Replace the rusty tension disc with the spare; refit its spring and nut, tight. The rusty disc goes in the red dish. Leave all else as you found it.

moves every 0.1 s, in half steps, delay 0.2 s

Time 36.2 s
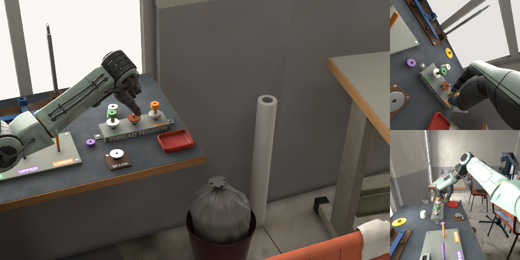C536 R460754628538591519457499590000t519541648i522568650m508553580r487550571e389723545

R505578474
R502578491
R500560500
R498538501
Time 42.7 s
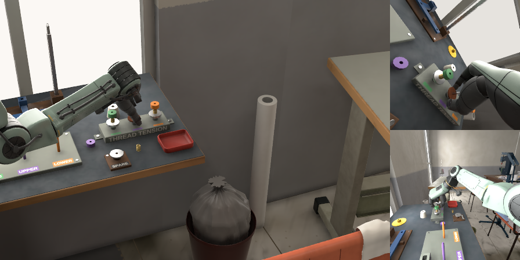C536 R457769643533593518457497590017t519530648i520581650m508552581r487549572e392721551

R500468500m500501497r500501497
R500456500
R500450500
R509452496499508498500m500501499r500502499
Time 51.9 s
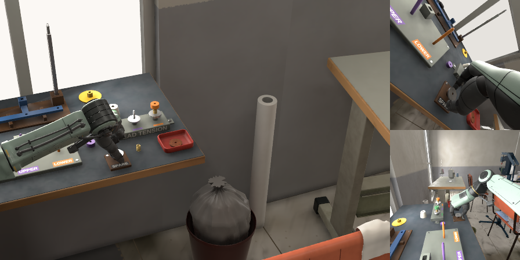C536 R448773606534593516463498593020t519528649i520581651m508553590r487549579e369727530

Rt501514497i502487497
Rt501514497i502487497m500500496r500500496
Rt501507498i502487496m500500496r500500497
Rt500505499i502487497m500500496r500500497
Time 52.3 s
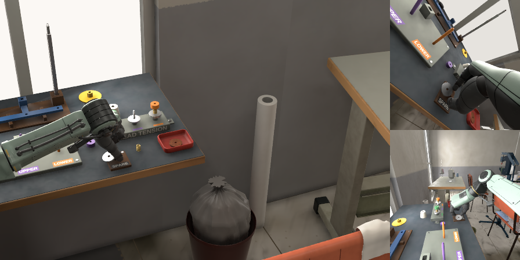C536 R448773606534593516463497593008t520537647i521576649m508552586r487549576e369727530

Rt500499501i501493499m500500496r500501497
Rt499496502i500498500
R499500496t500497501i500499500m500501499r500501499
R499486498t500501500i501496500
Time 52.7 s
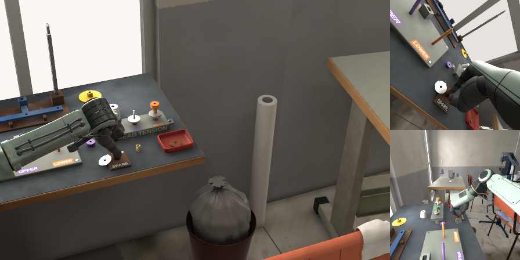C536 R448772606534592517463497593000t520542646i522569648m508552581r487549572e369727530

R500474500t500504499i501494499
R500480500t500505499i501493498m500500499r500500499
Rt500506499i500494498r500501499
R500500500t500496502i499506502m499500509r500499508
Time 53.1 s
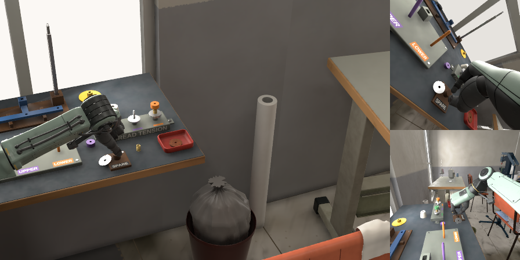C536 R448769606534593516463497593000t520541647i522566648m508553580r487550571e369727530

Rt499498502i499505503r500498509
Ri499502502m500500504r500499507
Rt499493503i499508503m500500502
Rt499474504i498525504m500500502r500500501
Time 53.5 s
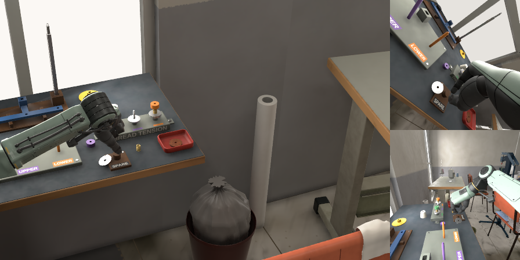C536 R448768606534593516463498593000t520541648i522568650m508553588r487548579e369727530

Rt501461502i498549500
Rt501459498i498542497
Rt501472497i500529496
Rt500482496i500515497
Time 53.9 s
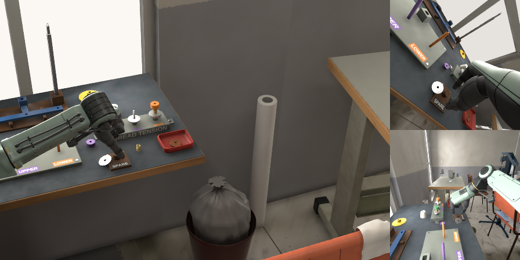C536 R448768606534593516463498593047t519512652i520603653m508553590r487548580e369727530

hold
hold
R500486500t500505501i500498501
R496474499t500509501i500495501
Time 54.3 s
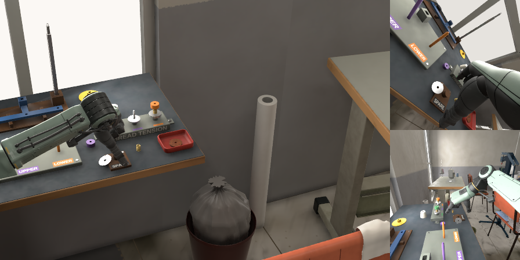C536 R448768606534593516463498593080t519489648i519624649m508553590r487548580e369727530

R482468494498500501500t500512501i500492501
R467474492496500501500t500511500i500491501
R467506492496500499500t500511500i500490500
R478542494t500510500i500490500
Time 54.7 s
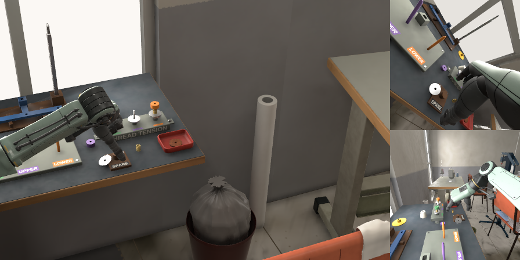C536 R446764605534593516463498593070t520497649i519618650m508553590r487548580e369727530

R491546498t500509497i500489500
R498532499t500510489i500490494
R500516500t501510484i500489489
R500504500t502508485i502490484
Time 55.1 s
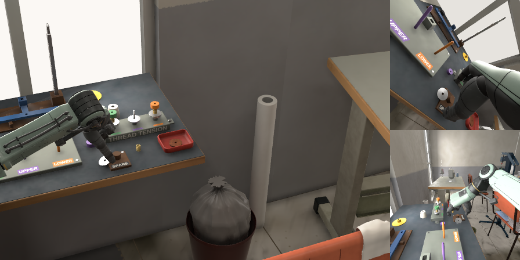C536 R441769604534593514463500593050t520510648i520605650m508553590r487548580e364727527

Rt502505490i501496492
Rt501503495i502497492
R500502500t500503497i500500501
R498516499501500502500t500500499i500500498
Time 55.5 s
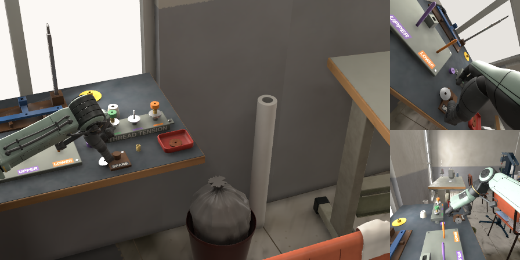C536 R441771604534593514463500593031t522522630i521592635m508553590r487548580e364727527

R493528498502500501500t499499502i500500499
R496534499t500502502i501495498m500500498r500500498
R500532500502498501500t500506500i501492498m500499496r500500496
R502524499502498501500t500499500i500501500m500499500r499500500
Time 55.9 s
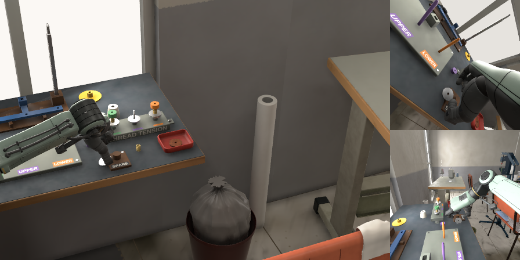C536 R440775604534593515463499593030t522523630i521591633m508553590r487548580e362726526

R504516501t500501499i500500499m501500500r500500501
R502508501t500496499i500504499m500501502r500500502
Ri500501498
Rr500500501
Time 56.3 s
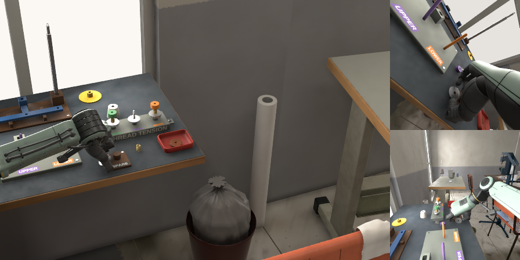C536 R441780604533593516462497592026t522525629i522588632m508552588r486548579e363726527

Rm500500501
hold
Rt500499500
R500502500
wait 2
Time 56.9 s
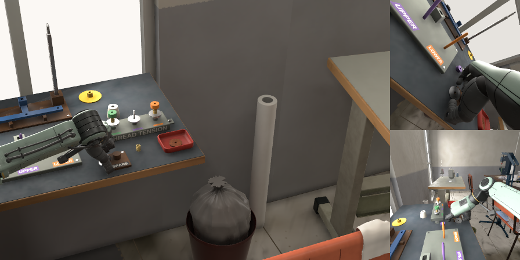C536 R441780604533593516462498592029t522523628i522589630m508553590r486548580e363726527

hold
Rt501503500i501497500
Rt501505500i501495500
hold
Rt500504500i500495500
Rt500503500i500495500
Rt500503500i500495500
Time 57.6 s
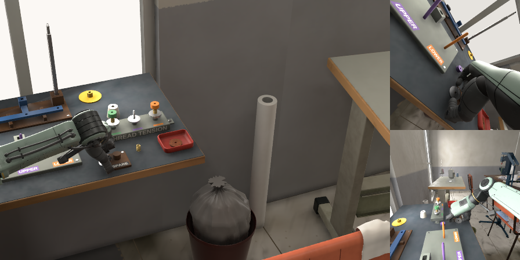C536 R441780604533593516462498592023t522527628i523585630m508553590r486548580e363726527

Rt500503500i500495500
Rt500498500i500500501
Rt500500499i500498499m500500499r500500499
Rt501503499i501497498m500499496r500500496
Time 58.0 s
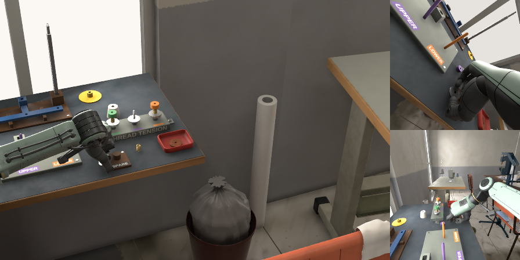C536 R441780604533593516462498592018t522529629i523580630m508553590r486548580e363726527

Rt500503500
Rt500503500i500497500m500500496r500500496
Ri500496500m500500496r500500497
Ri500497500m500500496r500500497
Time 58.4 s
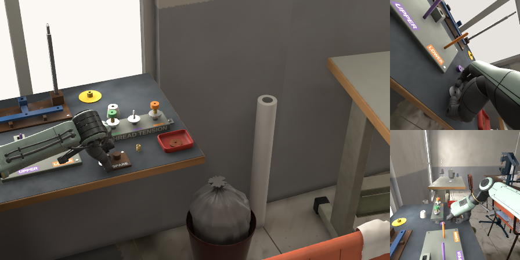C536 R441780604533593516462498592016t522530628i523579630m508552586r487548576e363726527

Rt500502499m500500496r500501497
R502498501i501496499m500500497r500501497
R502490501m500501498r500501498
R500484500r500501499
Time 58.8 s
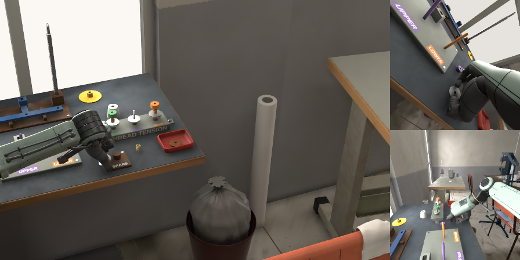C536 R441780604533593516462497592016t522531629i523579630m508552582r487549573e363726527

R500482500m500501499r500501499
R500482500
R500482500
R500486500
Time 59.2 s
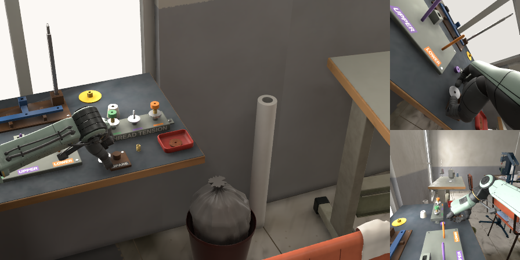C536 R441777604533593516462498592016t523531629i523579631m508553579r486550571e363726527

hold
hold
hold
R500486500
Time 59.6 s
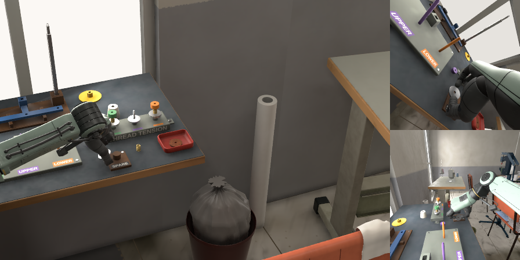C536 R441774604533593516462498592016t523531629i523579631m508553579r486550570e363726527

R500470500
R501448502
R502432506
R509434520497492505500
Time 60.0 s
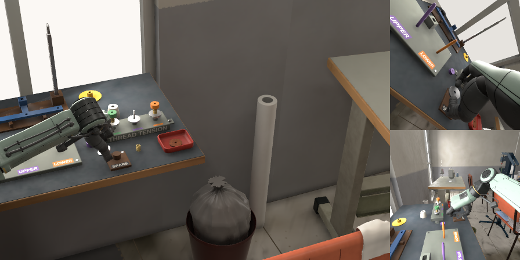C536 R441768604533593516462498592016t523531629i523579631m508553579r486550570e364727527

R517450539494484510500t500502499m500500499r500500499
R525470555493478514500t500503499i501495498m500500498r500501498
R531486562492472517500i501494497m500500497
R532492566492470519500
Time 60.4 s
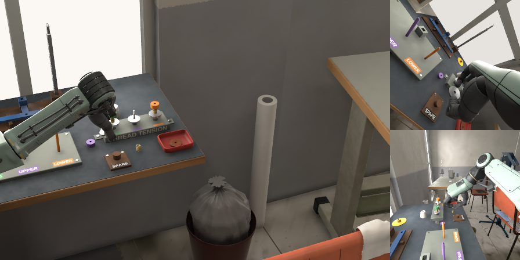C536 R443757610528595516455498589016t523531629i523579631m508553579r486551570e373726532

R531496568492472519500t500503498r500500499
R528498565494472516500
R527498561493474514500
R525498555495478514500
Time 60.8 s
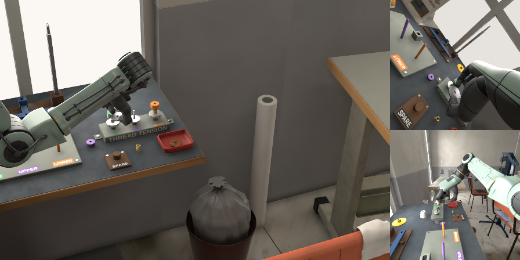C536 R450756625511598515436496577016t523532629i524579631m508553576r486551568e395721548

R523500550495480512500
R520500544494480510500
R517506541496484509500
R515518533498488507500
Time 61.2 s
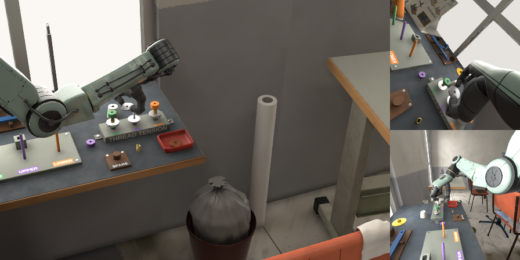C536 R455756637498599511424492565016t523532629i524580631m508553576r486551568e412710562

R512524528498488507500
R507526519499492504500
R504528507
R500522500
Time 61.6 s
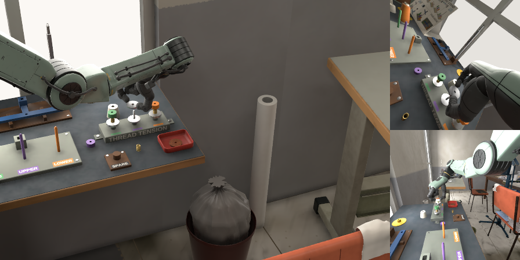C536 R458760644491599508418488557016t523532629i523580631m508553576r486551568e423698573

hold
hold
R500500500
hold
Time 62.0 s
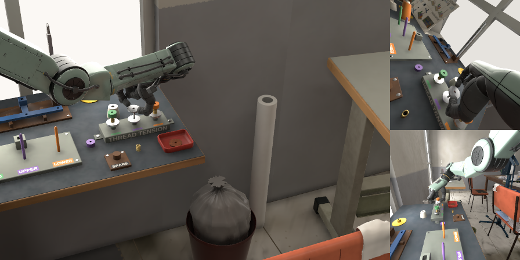C536 R458763644491599508418488556016t523532629i523580631m508553576r486551568e425696574

R500502500
hold
R500502500
R500506500
R500508500
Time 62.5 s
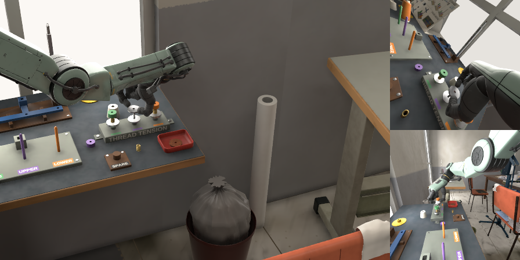C536 R458764644491599508418488557016t523532629i523580631m508553576r486551568e425696574

R500506500
R500504500
hold
hold
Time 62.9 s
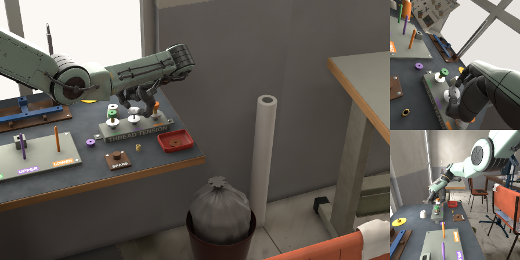C536 R458765644491599508418488557016t523532629i523580631m508553576r486551568e425696574

hold
R500504500
R498508501
R500508500
R500506500
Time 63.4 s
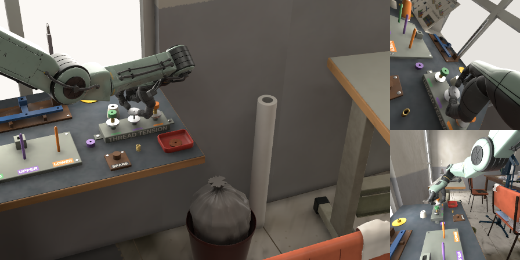C536 R458766644491599508418488557016t523532629i523580631m508553576r486551568e425696575

R500504500
R500504500
hold
hold
